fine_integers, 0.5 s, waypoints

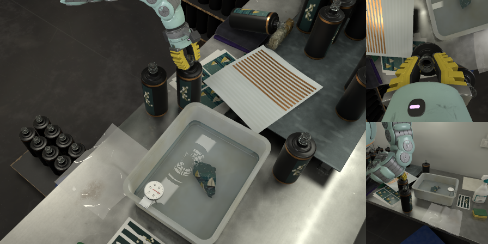R 267 234 234, 31 29 -91, 66 -75 -1, 22. Camera 1008 114 1023, -55 8 -83, 13 99 0
26671,23382,23439,-27337,-10210,-5984,2190

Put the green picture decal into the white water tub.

26530,21288,22599,-27378,-10235,-6011,342
